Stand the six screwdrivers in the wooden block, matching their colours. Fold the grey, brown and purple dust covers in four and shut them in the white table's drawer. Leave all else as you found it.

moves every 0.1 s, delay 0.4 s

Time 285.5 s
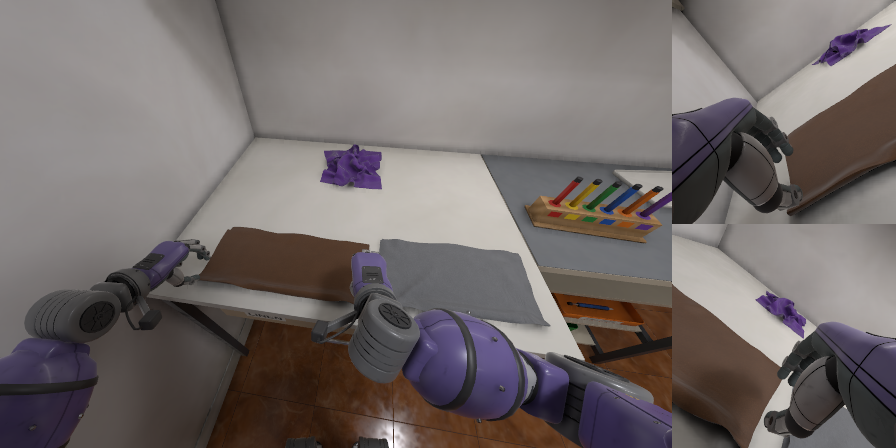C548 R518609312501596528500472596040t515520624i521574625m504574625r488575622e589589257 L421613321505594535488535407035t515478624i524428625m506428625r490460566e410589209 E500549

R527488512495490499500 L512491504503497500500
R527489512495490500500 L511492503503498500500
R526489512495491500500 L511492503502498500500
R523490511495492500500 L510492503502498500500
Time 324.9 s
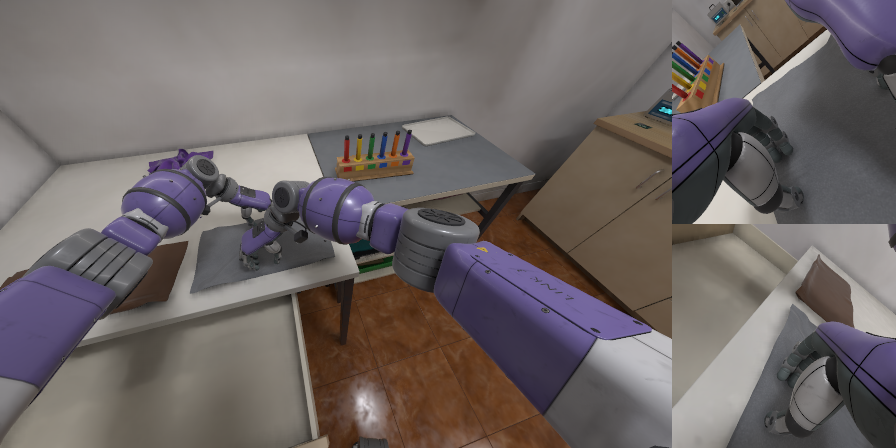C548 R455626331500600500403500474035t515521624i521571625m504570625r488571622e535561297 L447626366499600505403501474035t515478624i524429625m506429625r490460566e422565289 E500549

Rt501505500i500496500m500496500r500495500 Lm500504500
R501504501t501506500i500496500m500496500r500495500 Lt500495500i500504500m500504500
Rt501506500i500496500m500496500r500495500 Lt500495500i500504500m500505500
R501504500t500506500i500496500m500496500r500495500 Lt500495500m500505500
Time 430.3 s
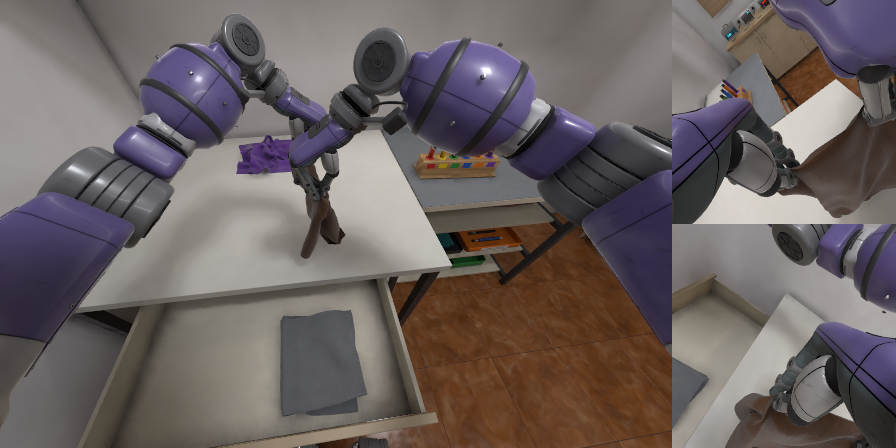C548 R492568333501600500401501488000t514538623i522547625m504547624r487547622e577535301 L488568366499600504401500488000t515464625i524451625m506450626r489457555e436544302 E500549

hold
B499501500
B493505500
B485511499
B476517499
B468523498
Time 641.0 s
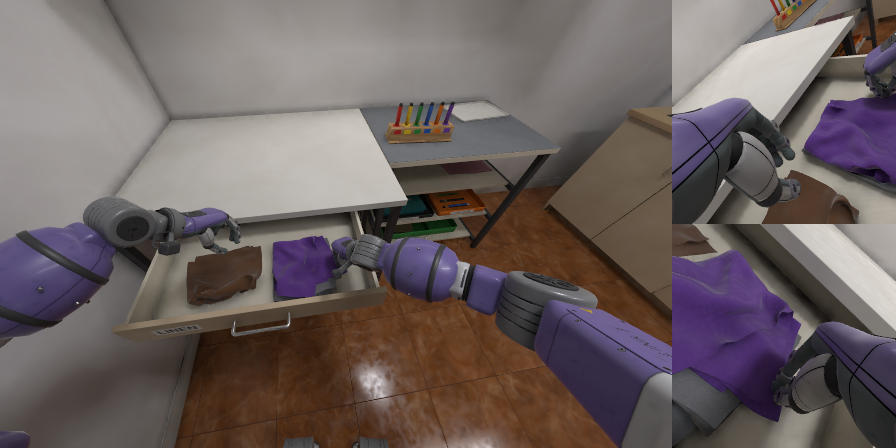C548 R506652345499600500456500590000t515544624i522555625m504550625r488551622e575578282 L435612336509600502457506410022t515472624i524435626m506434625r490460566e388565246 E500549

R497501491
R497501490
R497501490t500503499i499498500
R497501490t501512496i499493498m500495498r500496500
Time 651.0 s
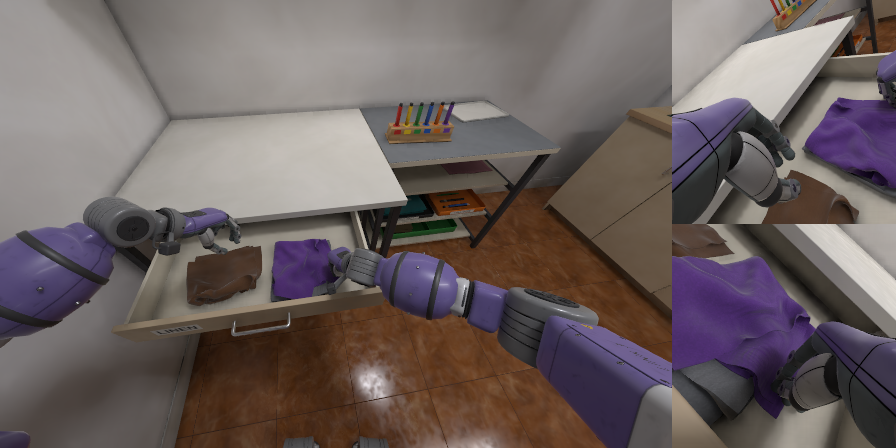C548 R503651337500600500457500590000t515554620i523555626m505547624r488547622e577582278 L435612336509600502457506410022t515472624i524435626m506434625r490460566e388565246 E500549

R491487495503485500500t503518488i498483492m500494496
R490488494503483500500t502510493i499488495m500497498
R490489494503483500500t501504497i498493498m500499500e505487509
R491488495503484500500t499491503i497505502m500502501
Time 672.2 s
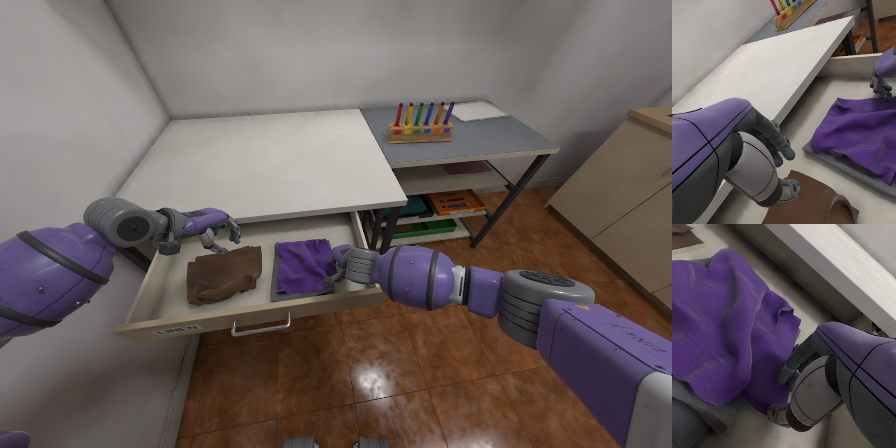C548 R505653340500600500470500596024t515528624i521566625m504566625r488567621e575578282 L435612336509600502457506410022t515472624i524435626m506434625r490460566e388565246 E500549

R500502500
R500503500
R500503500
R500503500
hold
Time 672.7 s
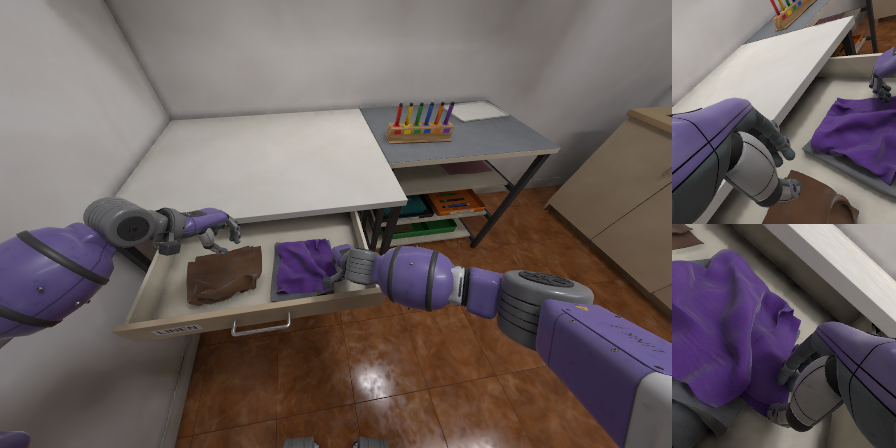C548 R505653340500600501470500596024t515528624i521566625m504566625r488567621e575578282 L435612336509600502457506410022t515472624i524435626m506434625r490460566e388565246 E500549

Rt500506500i500497501m500495500r500495500
hold
Ri500496500m500495500r500495500
R501503499499500500500t500505500i500494500m500495500r500495500
Rt500505500i500494500m500495500r500495500
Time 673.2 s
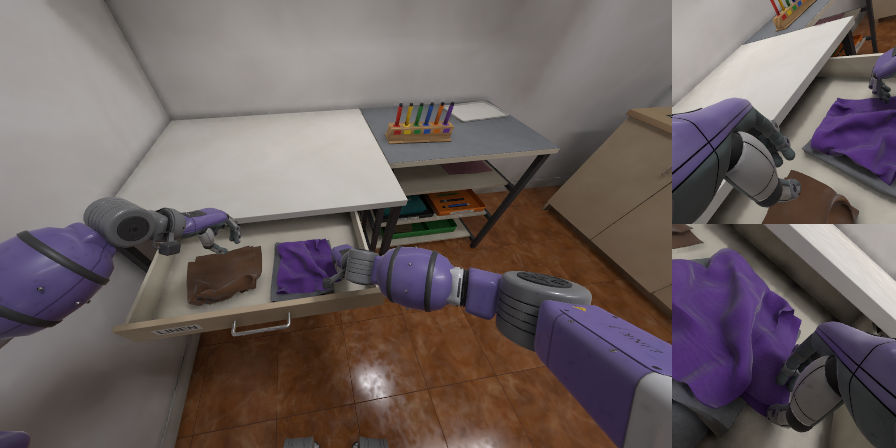C548 R505654340500600501470499596024t515527624i521565625m504566625r488567621e574578282 L435612336509600502457506410022t515472624i524435626m506434625r490460566e388565246 E500549

Ri500494500m500495500r500495500
Rt500505500i500493500m500494500r500495500
Rt500505500i500492499m500495500r500495500
Rt500506500i500497499m500494500r500495500
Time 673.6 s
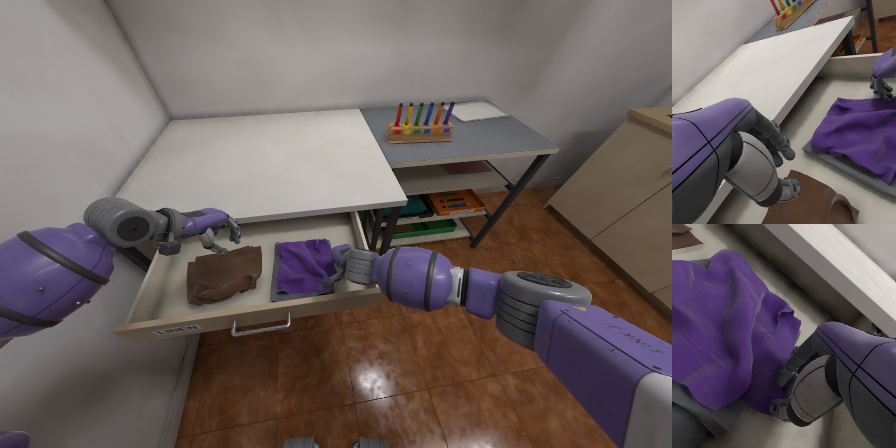C548 R505654340500600501470499596011t515534625i521561626m504559626r488560622e574578282 L435612336509600502457506410022t515472624i524435626m506434625r490460566e388565246 E500549

Rt500507500m500494500r500495500
R501503498t500508499m500494500r500495500
Ri500496499m500498500r500495500
Rt501511496i500492498m500497498
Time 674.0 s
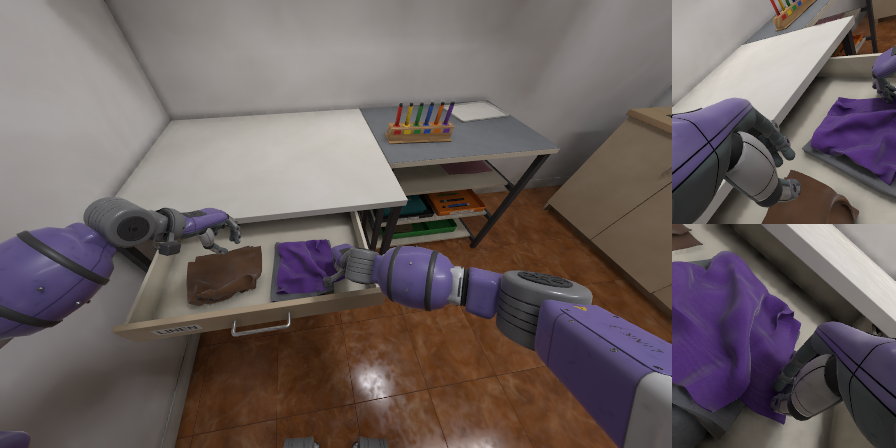C548 R505653340500600501470499596002t515538625i521557627m504553626r488554622e574578282 L435612336509600502457506410022t515472624i524435626m506434625r490460566e388565246 E500549

Rt502519492i499487496m501495496
Rt503523489i499486494m501493495
Rt503520491m501493496
hold
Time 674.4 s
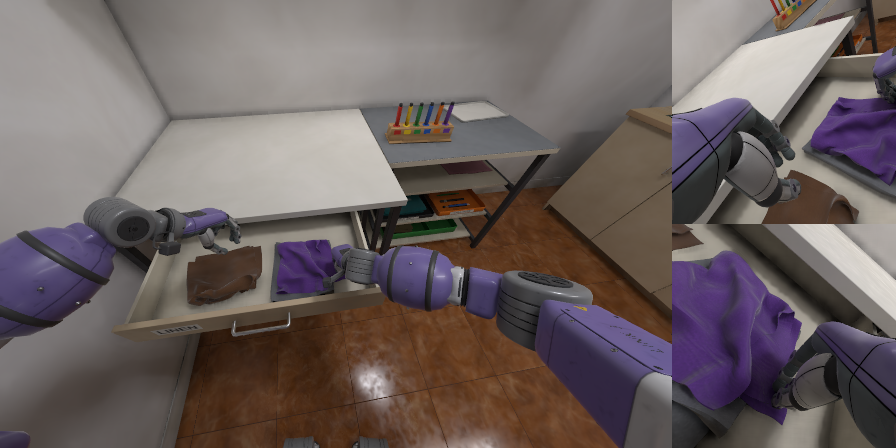C548 R505653340500600500470500596000t514542626i521556626m504549626r488548622e575578282 L435612336509600502457506410022t515472624i524435626m506434625r490460566e388565246 E500549

hold
R500503499
hold
hold
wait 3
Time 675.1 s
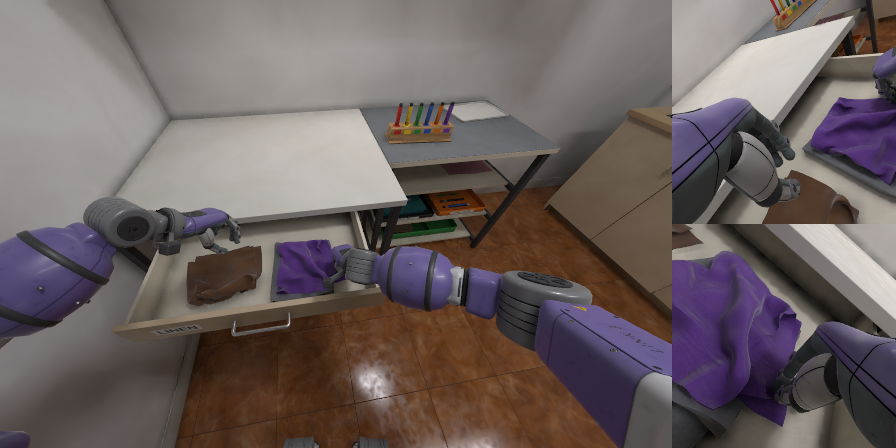C548 R505654340500600501470499596000t514546624i521553625m504548625r488547622e574578282 L435612336509600502457506410022t515472624i524435626m506434625r490460566e388565246 E500549

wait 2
R499499499
R498498498
R497495498
R495493497
R493494496i499487495
R491498495
R490500495
R491500496t502510496i499492497m500498498r500504500
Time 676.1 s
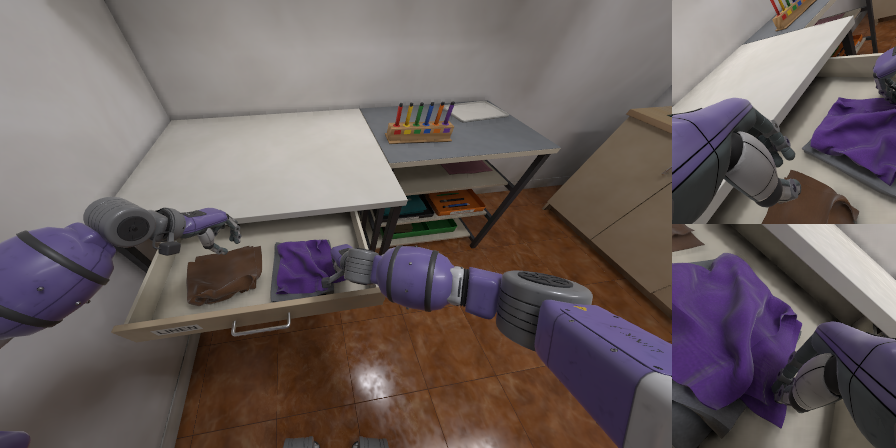C548 R504652339500600500470500596000t514547623i521553625m504548625r488547622e575578282 L435612336509600502457506410022t515472624i524435626m506434625r490460566e388565246 E500549

R490501495t502509496
R490501495t502510496
R492502496t502508497i499493498m501498499
R494502498t502510496i499493497m501495498r500496500
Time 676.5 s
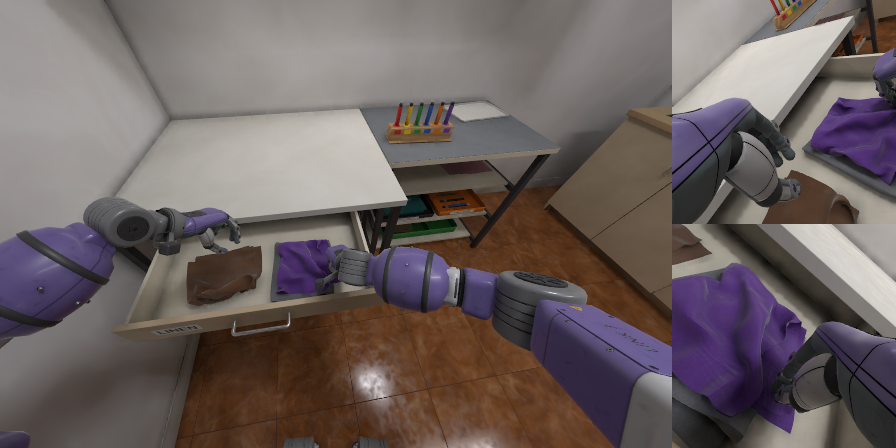C548 R500651337500600500470500596000t514547623i522553626m504549625r488547622e572579283 L435612336509600502457506410022t515472624i524435626m506434625r490460566e388565246 E500549

R494502499t503517493i499488495m501493497r500496500
R495501499t503520492i499487495m501492497
Ri498487495
hold
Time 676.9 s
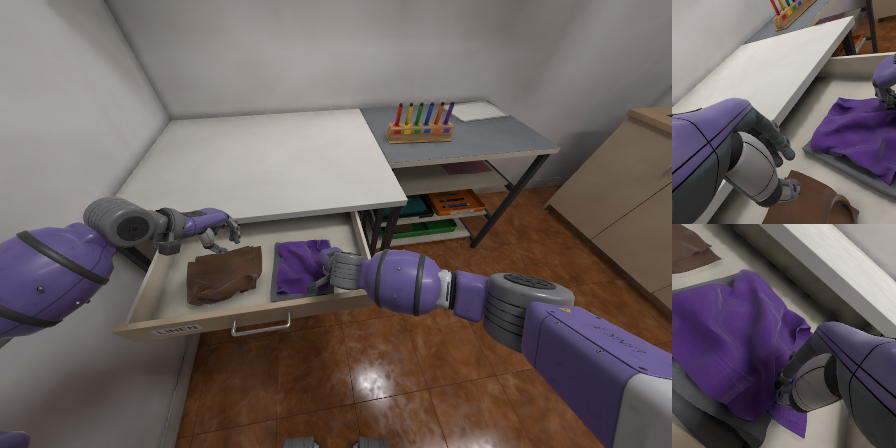C548 R496652335500600500470500596000t514546624i521554626m504550625r488551622e570580282 L435612336509600502457506410022t515472624i524435626m506434625r490460566e388565246 E500549

hold
hold
hold
hold
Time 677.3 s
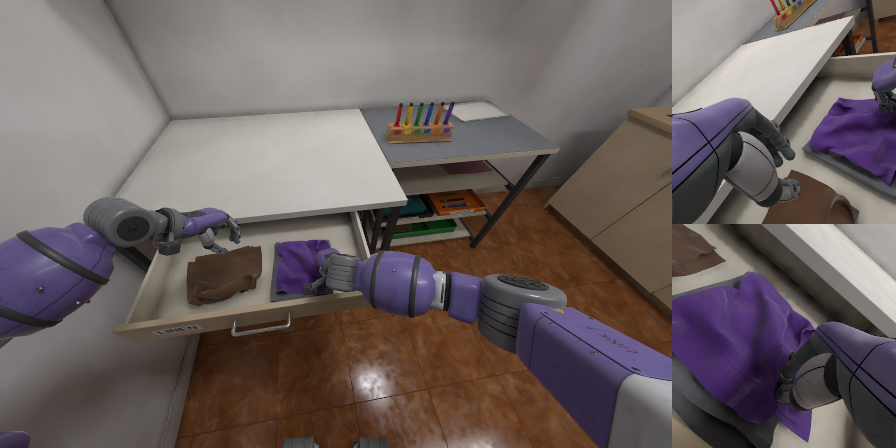C548 R495652335500600500470500596000t515547624i521554626m505548626r488547622e568581282 L435612336509600502457506410022t515472624i524435626m506434625r490460566e388565246 E500549

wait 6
R505498501t503517492i500487494m500494496r500501500
R510495502t502509496i500491497m500498498r500503500
R514491504t501494500i500501499m499508500r500509500e514491503
R515488505t500483501i499512500m500515500r499519502
R514485505499500500500t500478501i500516501m500519501r500522501
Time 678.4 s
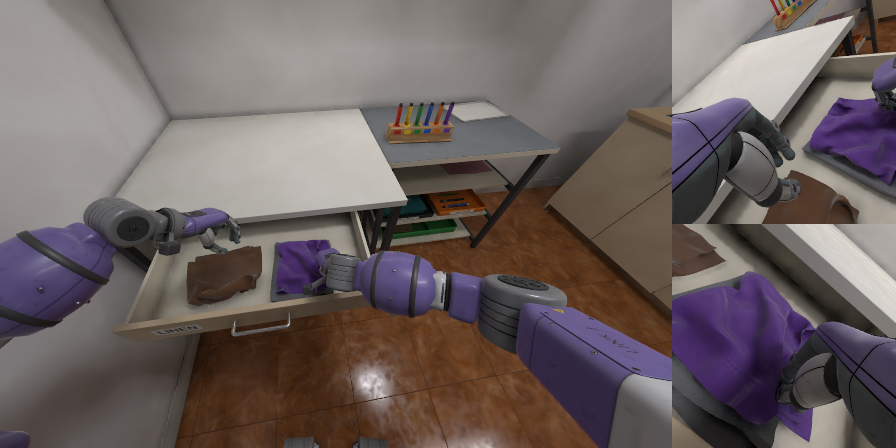C548 R495652335500600500470500596000t515547624i521554626m505548626r488547622e569580282 L435612336509600502457506410022t515472624i524435626m506434625r490460566e388565246 E500549

R512482504i500513500m500514500r500514499
R509481504500498500500
R508480504500496500500r500501499
R506479505500494500500
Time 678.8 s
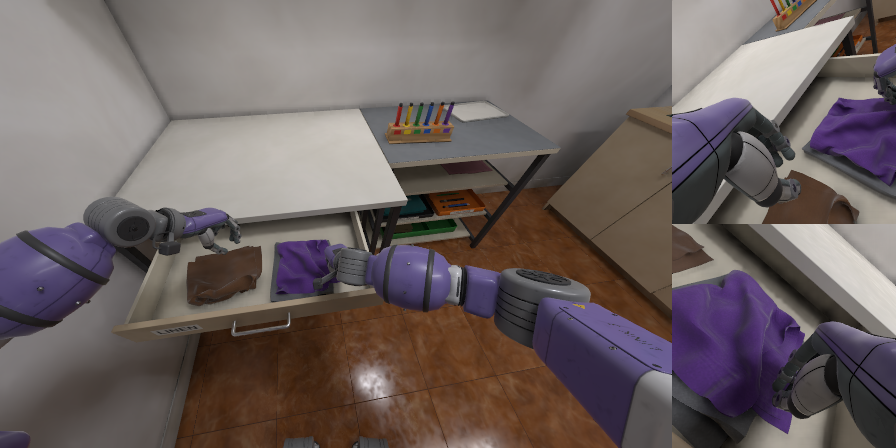C548 R502647337500600500470500596014t515534624i521563626m504562625r487564623e575577283 L435612336509600502457506410022t515472624i524435626m506434625r490460566e388565246 E500549

R504479504499493500500
R503481504499494500500
R502485503500495500500e507487505
R502489502500496500500
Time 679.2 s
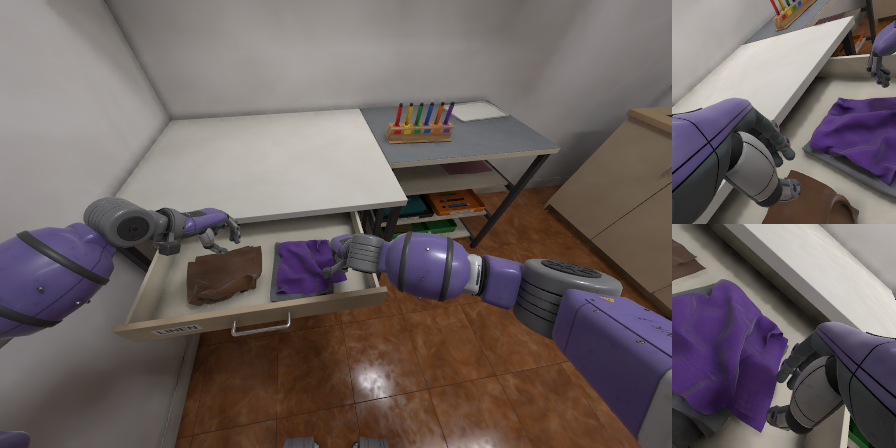C548 R505638339500600500465500594030t515524625i521569625m504569625r488570621e581572285 L435612336510600502457506410022t515472624i524435626m506434625r490460566e388565246 E500549

R502492502500497500500
R501496501
hold
hold
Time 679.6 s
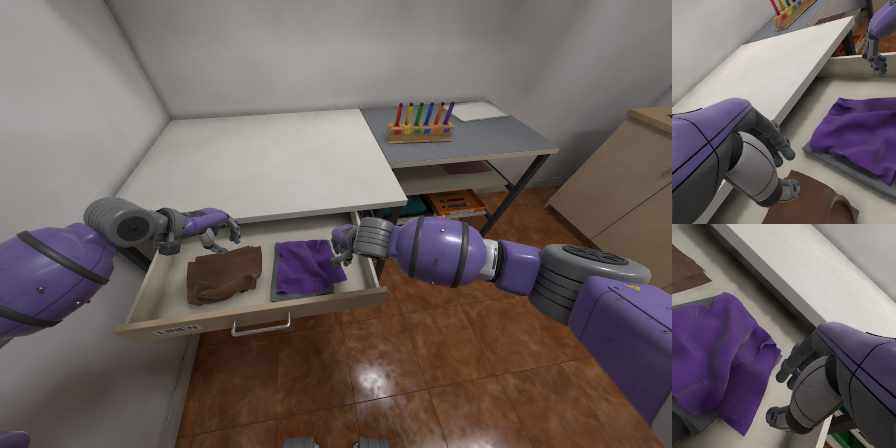C548 R506631340500600500458500591030t515524625i521569625m504569625r488570621e584566287 L435612336509600502457506410022t515472624i524435626m506434625r490460566e388565246 E500549

R500500500
R500501500t500504500i500497500m500497500r500498500
R500505499t500506500i500495500m500495500r500496500
R500510497501499501500t500506500i500495500m500495500r500496500
R501514496502499501500t500505500i500494500m500495500r500496500
R502518496502500501500t500504500i500494500m500495500r500496500
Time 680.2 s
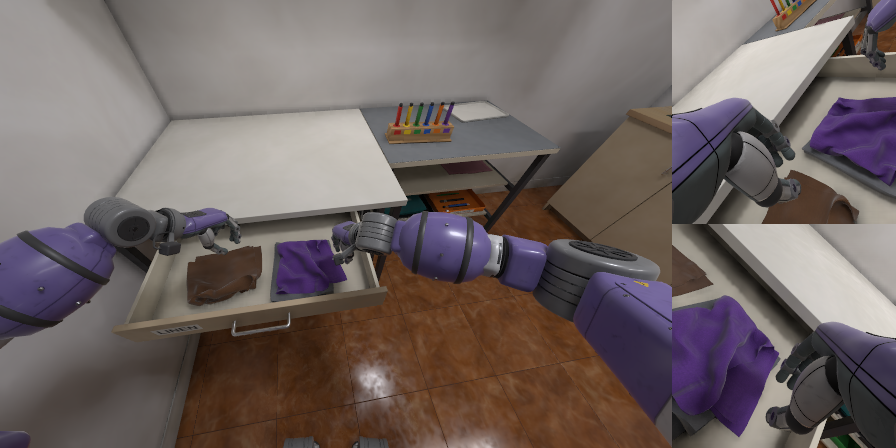C548 R507630341500600500457501590030t515524625i521569625m504569625r488570621e585566287 L435612336509600502457506410022t515472624i524435626m506434625r490460566e388565246 E500549

R501519496502500501500t500505500i500494500m500495500r500496500
R501519496502500501500t500505500i500495500m500495500r500496500
R501519496502500501500t500501500i500498500m500499500r500494500
R501519496502500501500t501509497i500494498m500497499
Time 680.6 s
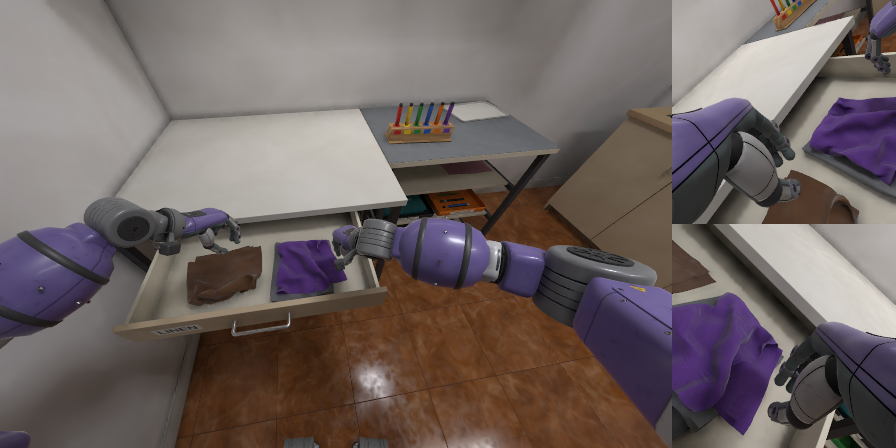C548 R507635339499600501456498590017t515531625i521562626m504563625r488565621e585569284 L435612336509600502457506410022t515472624i524435626m506434625r490460566e388565246 E500549

R501519496t500502500i500499500m500498500r500499500e497508495
R500519497t500506498i500496499m500498499r500499500e496507496
R500517498501500500500t501510497i499494498m500497499r500499500e496507496
R500514499t500498500i500501500m500500501
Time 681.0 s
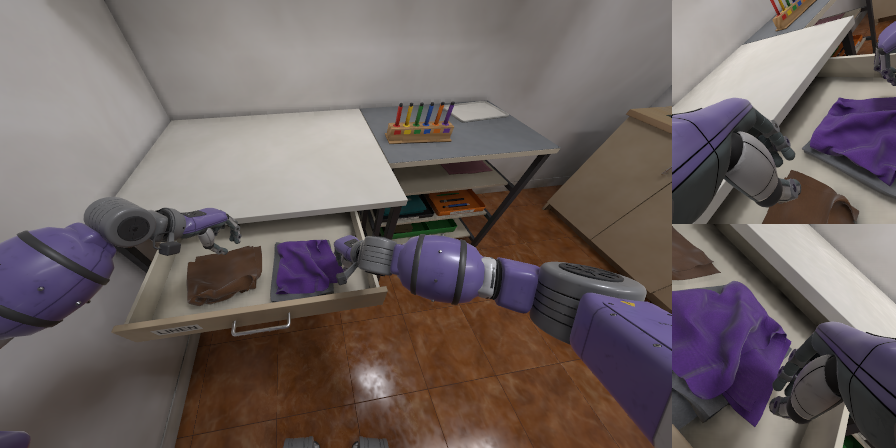C548 R507643338498600504456495590008t515535625i521557626m504558625r488559621e584574281 L435612336509600502457506410022t515472624i524435626m506434625r490460566e388565246 E500549

R500510499t500495502i500503501m500501501
R500507499
R500503500
hold
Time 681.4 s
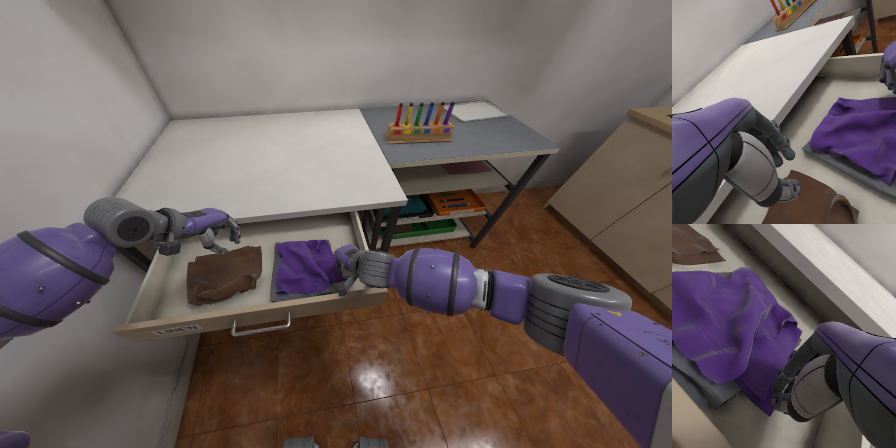C548 R507651337497600505456494590000t515543622i521553624m504555624r488557621e582577279 L435612336509600502457506410022t515472624i524435626m506434625r490460566e388565246 E500549

hold
hold
R500501500
R500502500
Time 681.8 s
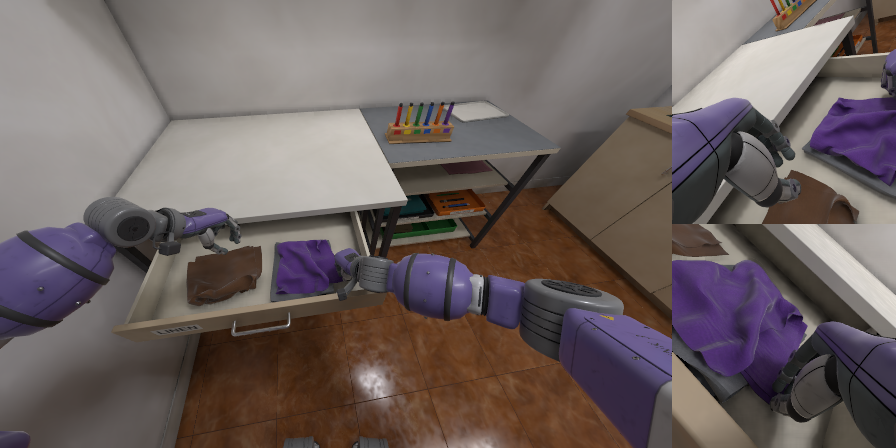C548 R507653336497600506456494590005t515537625i521556625m504557625r488557621e581578279 L435612336509600502457506410022t515472624i524435626m506434625r490460566e388565246 E500549

R500502500
R500502500
Rt500501500
R500502499
R497502497
R495502495
R494502493
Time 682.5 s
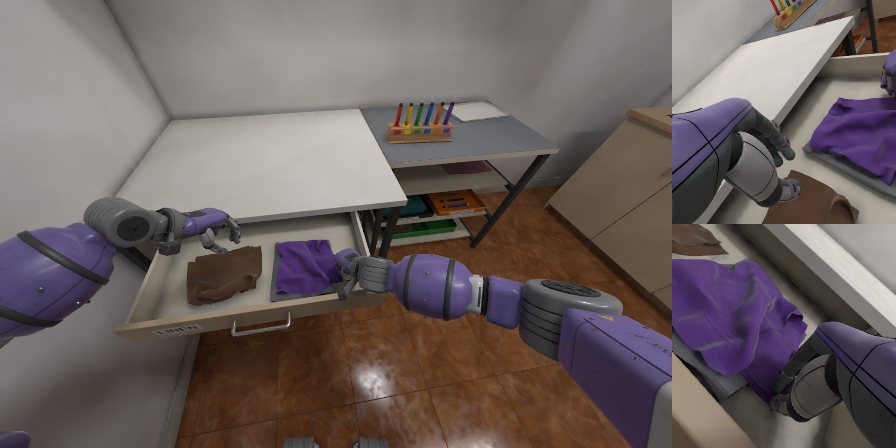C548 R507654337497600506456494590004t515537625i521556625m504557625r488557621e581578279 L435612336509600502457506410022t515472624i524435626m506434625r490460566e388565246 E500549

R494502493t500499500i500501500
R493502493
R493501493t501498500
R493502493
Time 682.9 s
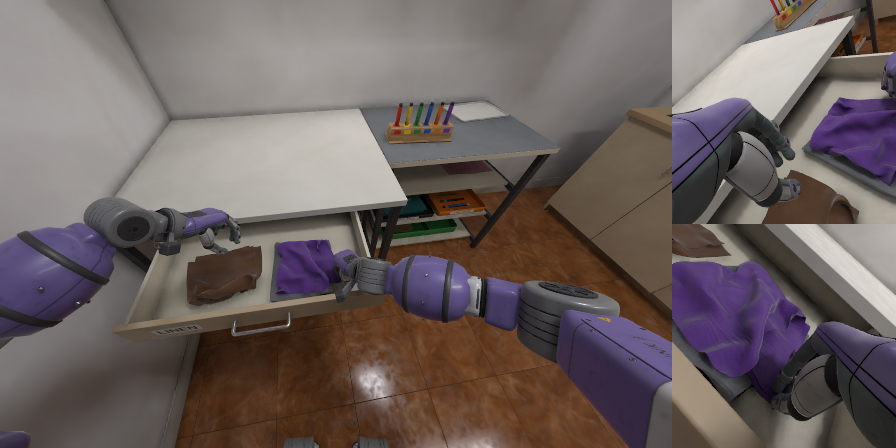C548 R506654335497600506456494590003t515539624i521556625m504557625r488557621e581579278 L435612336509600502457506410022t515472624i524435626m506434625r490460566e388565246 E500549

R494502493t501498500
R496502495
hold
Rt501498501i501500500
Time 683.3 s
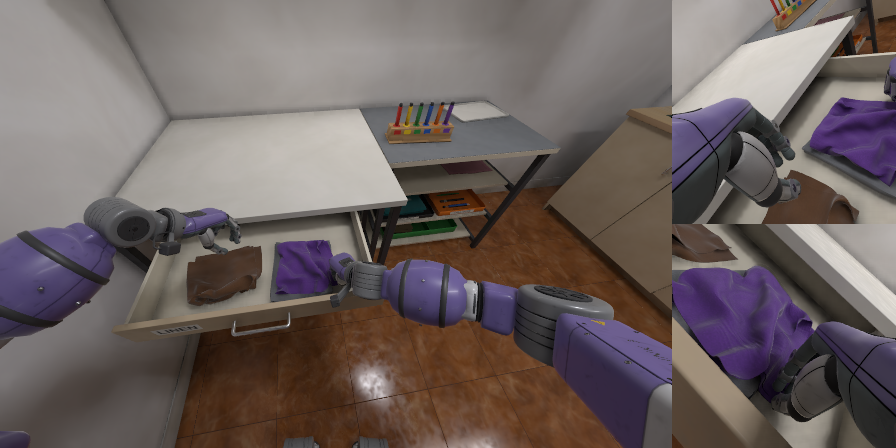C548 R503654332497600506456494590004t515538624i521557625m504557625r488557621e579580278 L435612336509600502457506410022t515472624i524435626m506434625r490460566e388565246 E500549

hold
R500499500
R500493500
R501486500
R501478500t499501500i499500500
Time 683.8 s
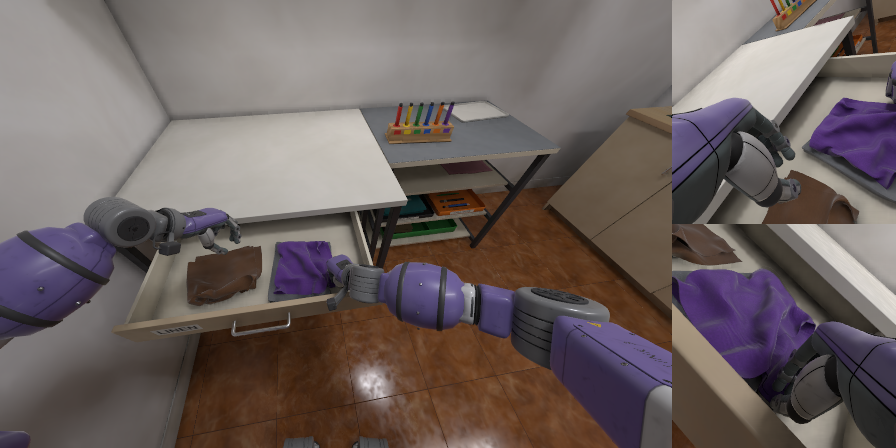C548 R502654331497600506456494590004t515538624i521556625m504557625r488557621e579581277 L435612336509600502457506410022t515472624i524435626m506434625r490460566e388565246 E500549

R502472501
R505471503498498500500
R509472505497496499500e513478511
R511474506497495498500e513476512
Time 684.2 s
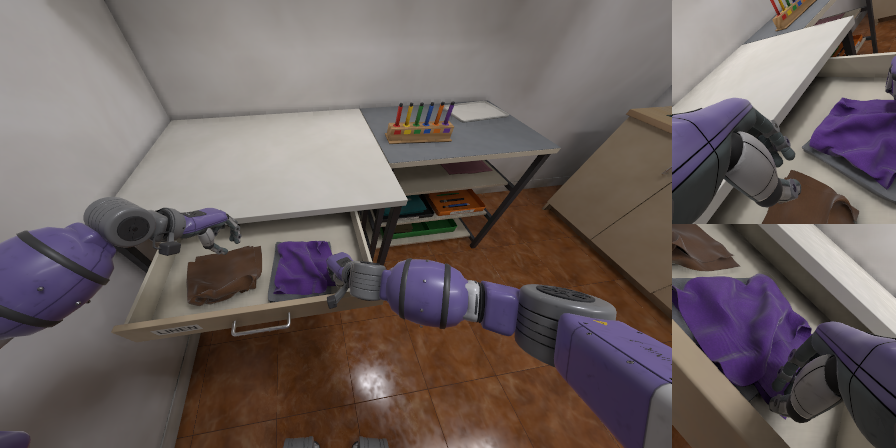C548 R502648331497600506456494590005t516536625i522557625m504557625r488557621e581579278 L435612336510600502457506410022t515472624i524435626m506434625r490460566e388565246 E500549

R511473506497494499500
R512474506497493500500
R514474507498492502500
R515475507499491504500
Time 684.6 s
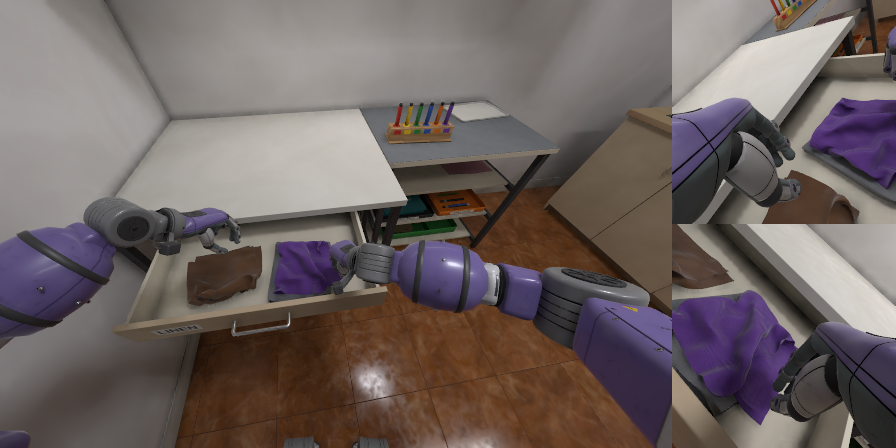C548 R506636333499600503452497588004t515537625i521557625m504557625r488557621e587570282 L435612336509600502457506410022t515472624i524435626m506434625r490460566e388565246 E500549

R516476507500491505500
R515478506500492504500
R512482505499493503500
R509487504499495503500
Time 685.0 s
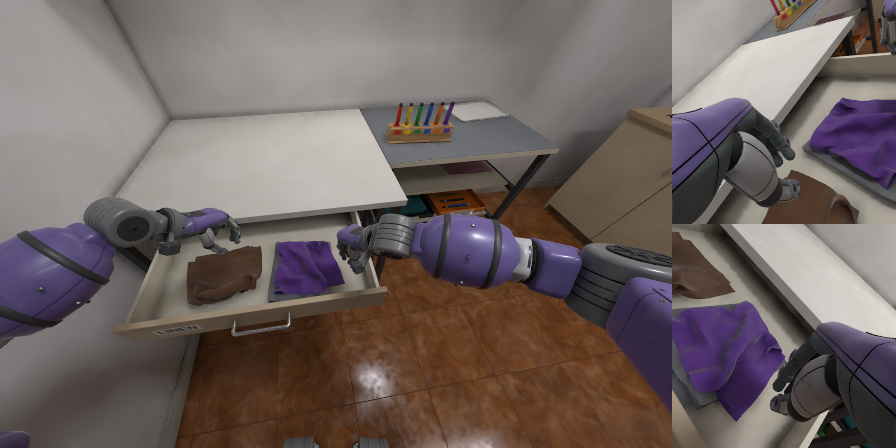C548 R511624336496600500442498581004t515537625i521557625m504557625r488557621e594561283 L435612336510600502457506410022t515472624i524435626m506434625r490460566e388565246 E500549

R507491503500496502500
R503496501500498501500
R501499501
hold
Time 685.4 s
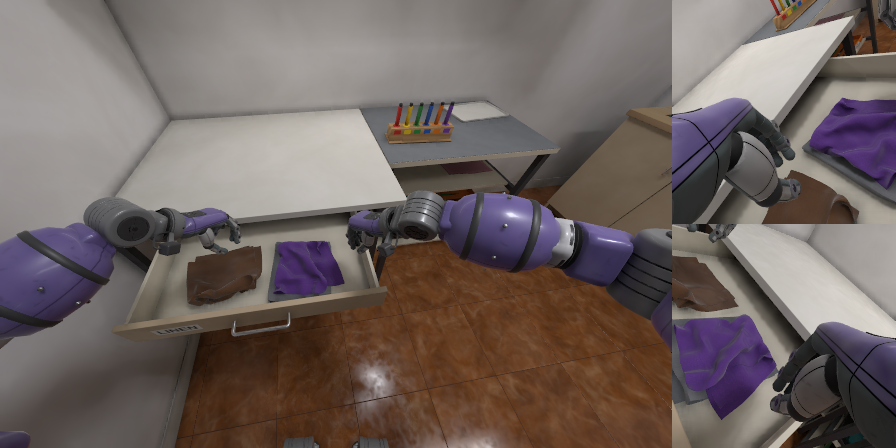C548 R517616338491600498434495575004t515537625i521557625m504557625r488557621e600554282 L435612336510600502457506410022t515472624i524435626m506434625r490460566e388565246 E500549

R500500500
hold
hold
R500501499
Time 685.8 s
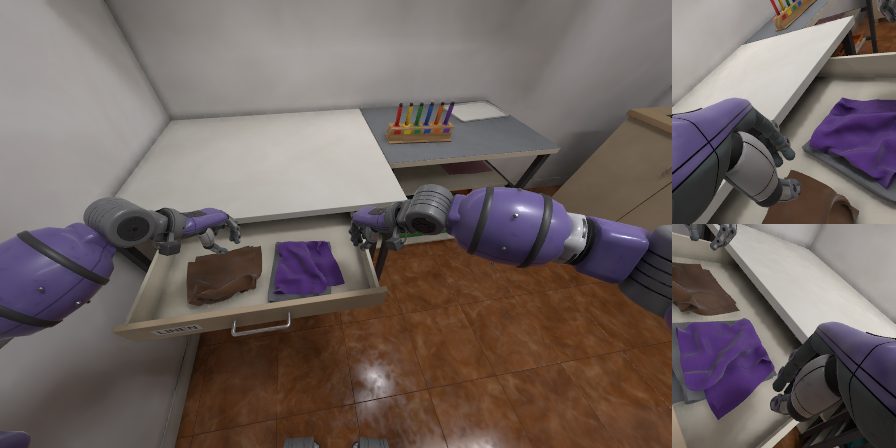C548 R518615338490599498432494573004t515537625i521557625m504557625r488557621e601553282 L435612336509600502457506410022t515472624i524435626m506434625r490460566e388565246 E500549

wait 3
R502500501t500495500i500505500m500505500r500505500 L507503504500498500500t500504500i500496500m501497500
R504500502t500489500i500511500m500511500r500511500 L516506508501495501500
R506501503500501500500t500487500i500513500m500513500r500513500e502495500 L523509511501492502500
R506501504499502501500 L527510513502491502500m500499500
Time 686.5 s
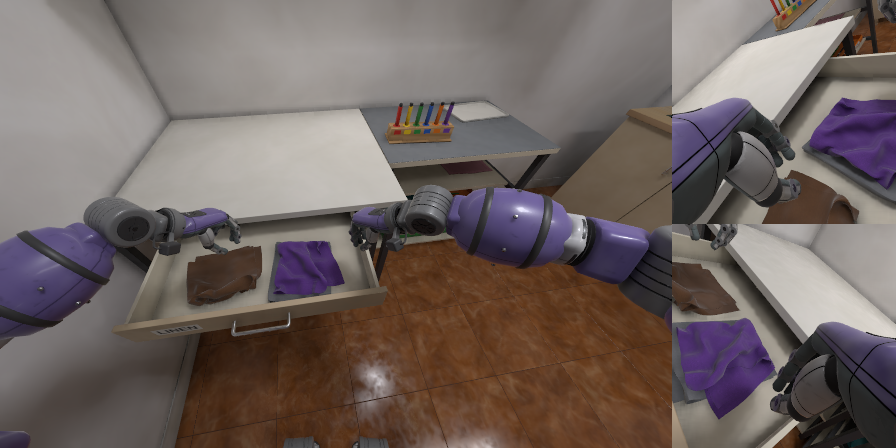C548 R518615338490599498432494573004t515537625i521557625m504557625r488557621e601553282 L435612336509600502457506410022t515472624i524435626m506434625r490460566e388565246 E500549

R506500505 L529511514502491502500
R507500504500501501500 L530511514502490502500
R507500504 L529511514502490501500
R506500504500501500500 L528511513502491501500
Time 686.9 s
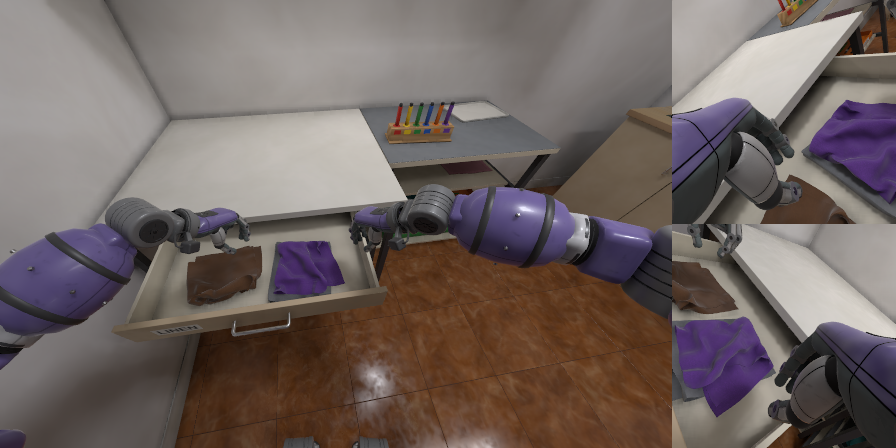C548 R519615339490599498433494574026t515526625i521568625m504568625r488568621e602552282 L442615340508600504465506406029t515476624i524431626m507431625r490460566e395574251 E500549

R506500504500502500500 L529511513502491502500
R507500504500502501500 L529511514501490502500
R507501504 L529513514501489502500
R507501504499501501500 L526516513501489501500
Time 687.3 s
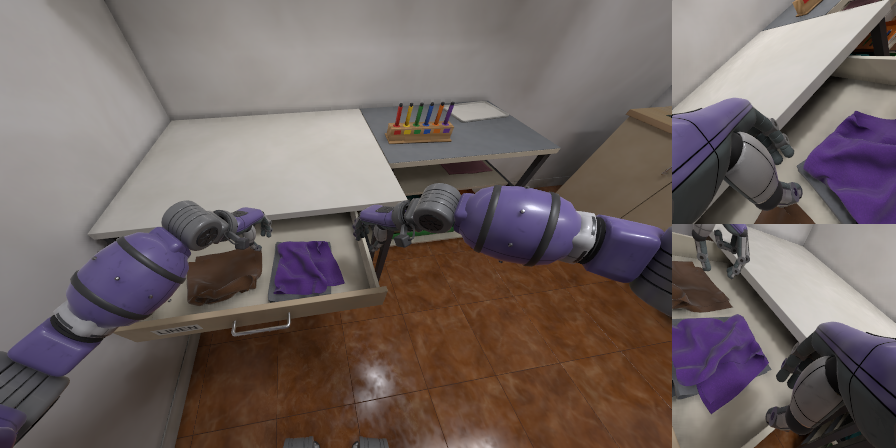C548 R522616341488599498434494575032t515524625i521570625m504570625r487571621e603551281 L455620346505600507479508402030t515476624i524431626m506431625r490460566e408584257 E500549

R506500504 L524520512500487501500
R506500505500502500500 L522522511500485501500
R507500505500502500500 L522523511500485500500
R507500504 L522524511500485500500
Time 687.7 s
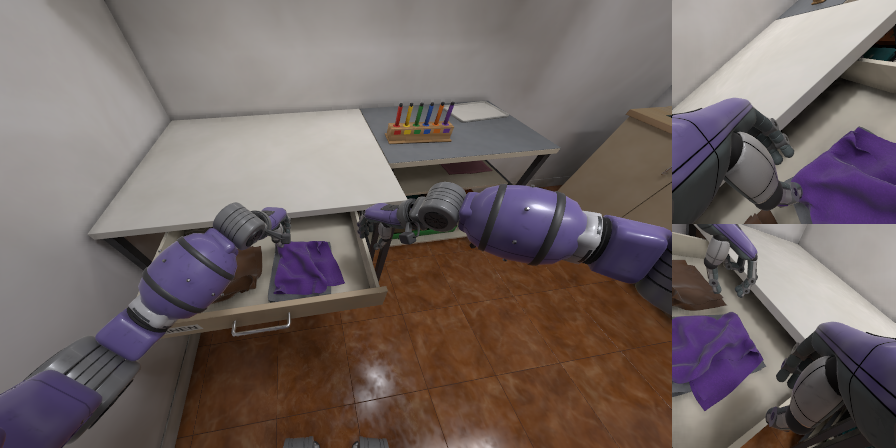C548 R525616343487599498436493577032t515524625i521570625m504570625r487571621e604551280 L467625352501600509495509401030t515476624i524431626m506431625r490460566e424591263 E500549

R506500504500501501500 L520524510500487500500
R506501504 L516525509500490500500
R506501503500501500500 L510526506500494500500
R505500503500501500500 L504523503
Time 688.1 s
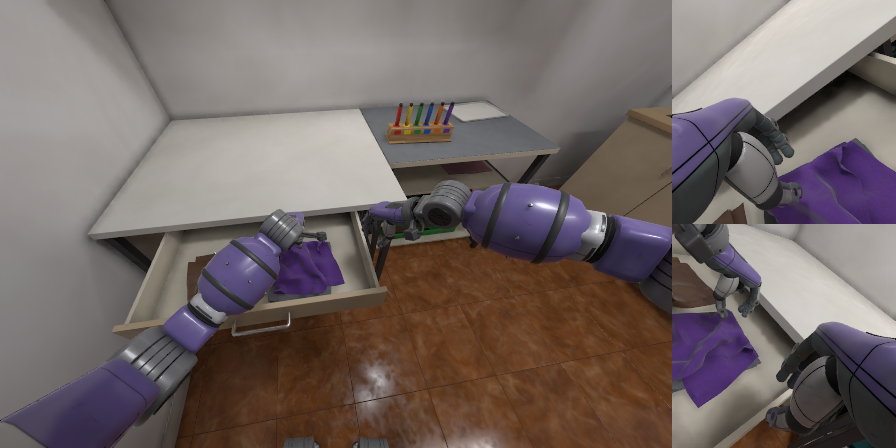C548 R528616345487599498438494578032t515524625i521570625m504570625r487571621e604551279 L477635357499600508517508402030t515476624i524431626m506431625r490460566e441594267 E500549

R504500502500501501500 L501519502
R502500501 L500512502500500500500
R501500501 L500507501
hold
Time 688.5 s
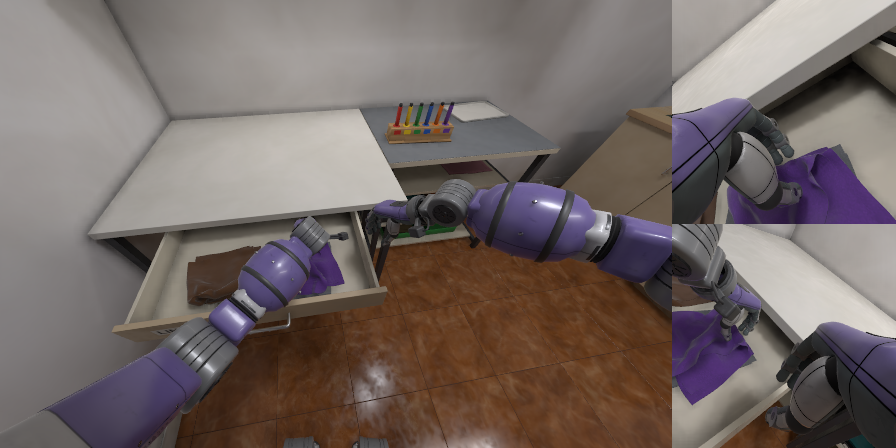C548 R531616346486599498439493579032t515524625i521570625m504570625r487571621e605550279 L483646360498600508529508405030t515476624i524431626m506431625r490460566e451594269 E500549

R500500500
hold
hold
L499502500e497500502
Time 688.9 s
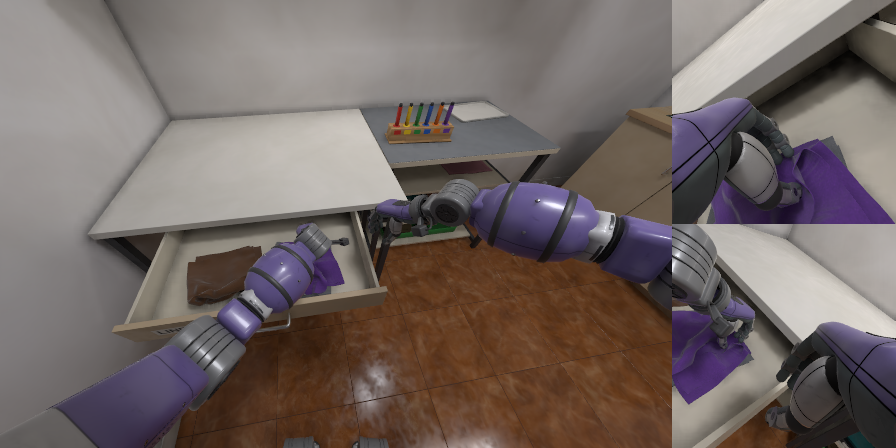C548 R531616347485599498440493579032t515524625i521570625m504570625r487571621e605550279 L483651361498600507529508405030t515476624i524431626m506431625r490460566e452593270 E500549

L499503500e497500501
Le498500500
hold
hold
Lt500497500i500504500m500503500
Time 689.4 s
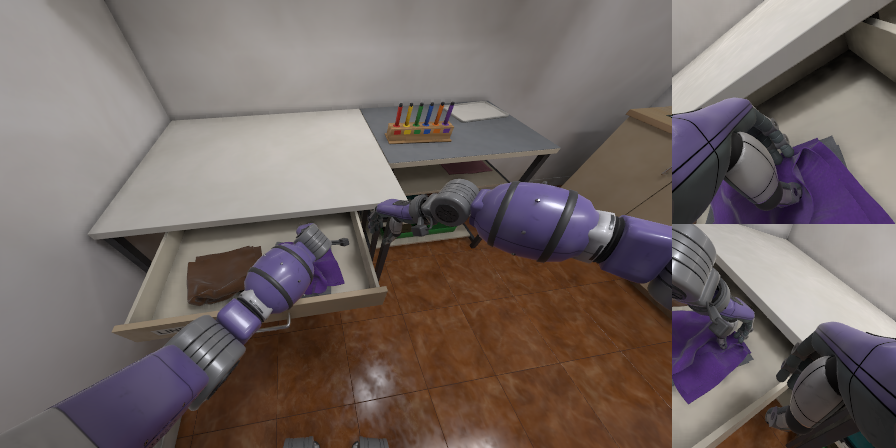C548 R532616347485599498440493579032t515524625i521570625m504570625r487571621e605550279 L483651361498600508529508405030t515476624i524431626m506431625r490460566e452593270 E500549

Lt500495500i500506500m500505500
Li500506500
Lt499495500i500507500m500505500
Lt500495500i500507500m500505500
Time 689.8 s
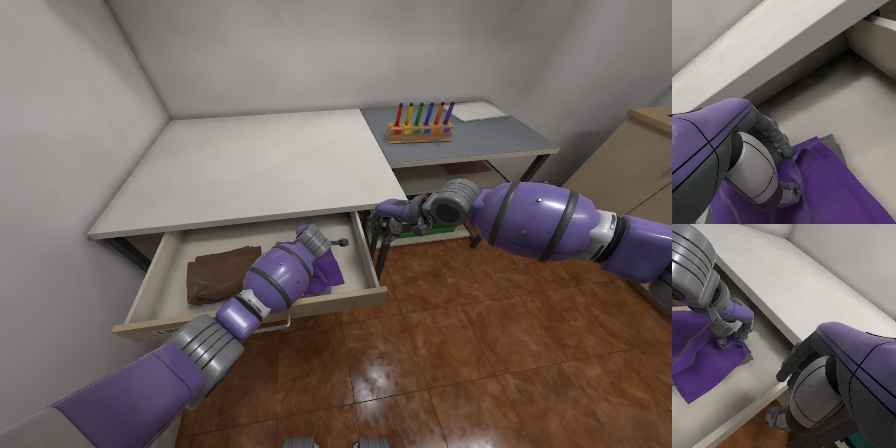C548 R532616347485599498440493579032t515524625i521570625m504570625r487571621e605550279 L483651361498600508529508405029t515475624i524431626m506431625r490460566e451593270 E500549

Li500507499m500505500
Lt500495500i500508499m500505500
Lt500494500i500507500m500505500
Lt500495500i500506500m500505500
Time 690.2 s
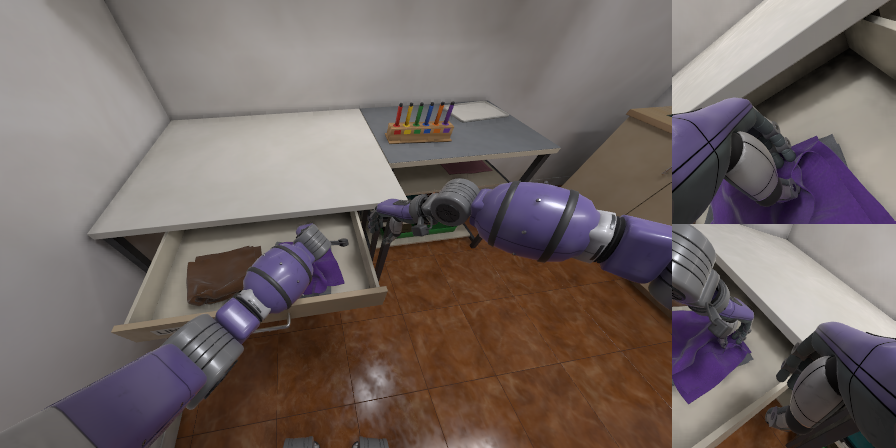C548 R532616347485599498440493579032t515524625i521570625m504570625r487571621e605550279 L483651361498600508529508405017t515470625i524439626m506438625r490460566e451593270 E500549

Lt500494500i499507499m500505500
Lt500494500i499507499m500506500
Lt500494500m500506500
Lt500493500m500506500
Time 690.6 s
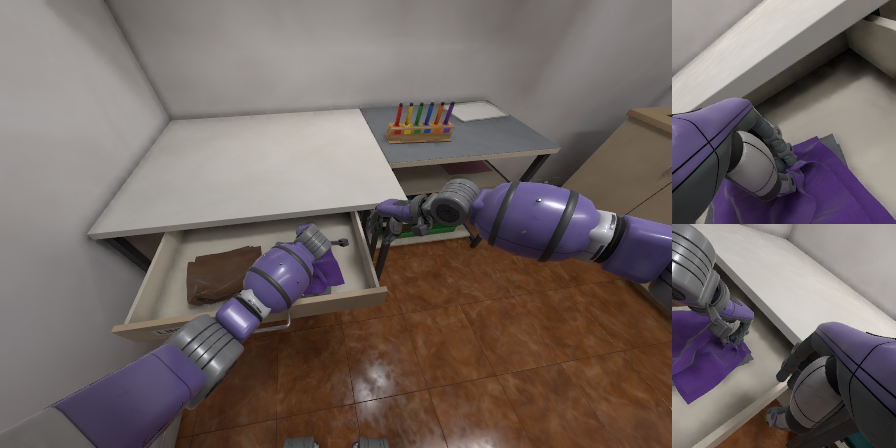C548 R532616347485599498440493579032t515524625i521570625m504570625r487571621e605550279 L483651361498600508529508405004t515464625i524446626m507444626r490460566e451593270 E500549

Lt501492499m500505500
Lt502488496i499505498m499505497
Lt504469487i495514494m498514492r500500498
Lt507453475i492521489m497521486r500500497
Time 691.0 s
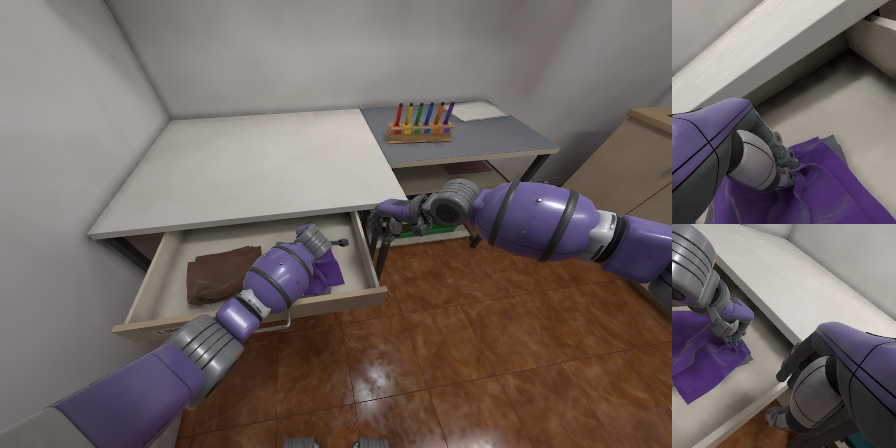C548 R532616347485599498440493579032t515524625i521570625m504570625r487571621e605550279 L483651361498600508529508405000t514461626i524451625m507450626r490460566e451593270 E500549

Lt508449469i490522488m497523484
Li490520489r500500497
Lt508453470r500500497
Li491521488
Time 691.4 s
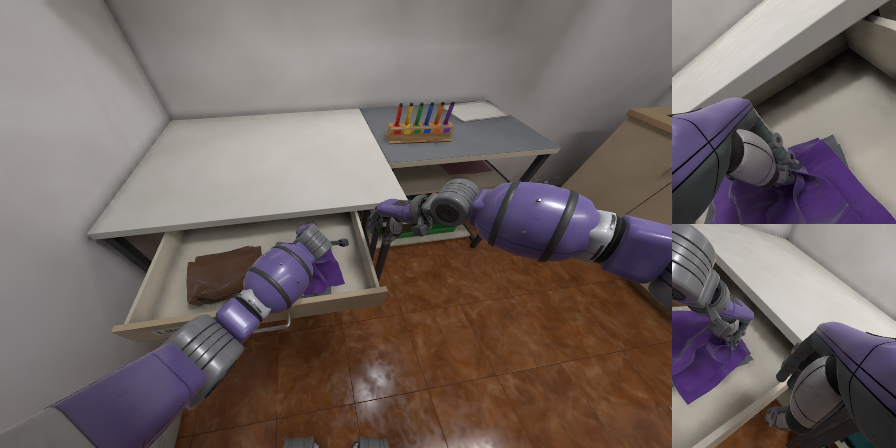C548 R532616347485599498440493579032t515524625i521570625m504570625r487571621e605550279 L483651361498600508529508405000t514457625i526454624m506453625r490460564e451593270 E500549

Lm497521485r500500497
hold
Lr500499497
L499498499
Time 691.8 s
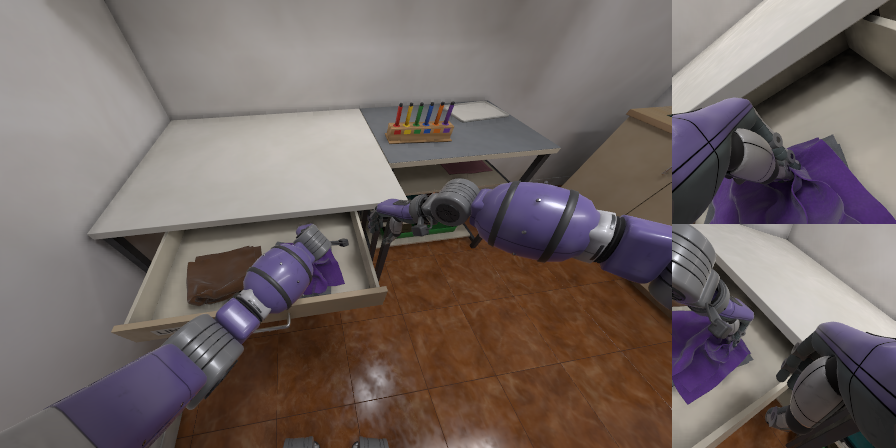C548 R532616347485599498440493579032t515524625i521570625m504570625r487571621e605550279 L483652361498600508529508405000t514455625i524453625m506454625r490460561e451593270 E500549

L499491498500501500500r500499498
L498485497500503500500r500499498
L498483496500503500500r500499499
L497483496500503500500r500499499
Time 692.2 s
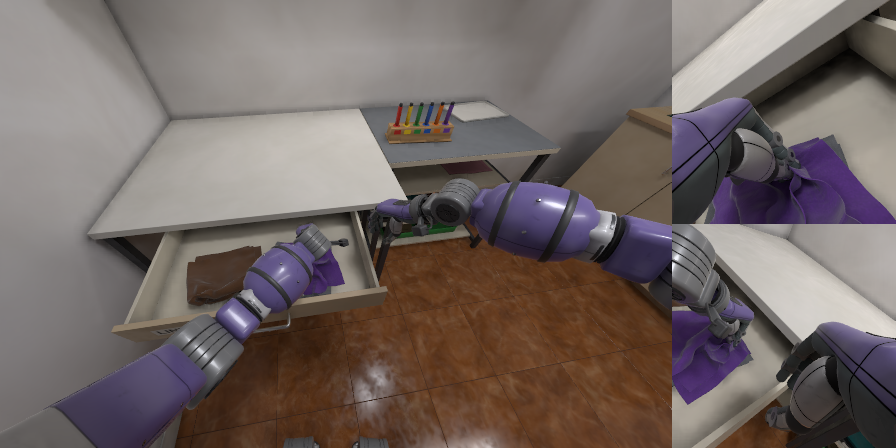C548 R532616347485599498440493579032t515524625i521570625m504570625r487571621e605550279 L483651361498600508529508405000t515454625i525452625m506454625r490459558e451593270 E500549

L498482497500503500500
L498485497500503500500r500499500
L499492498
hold
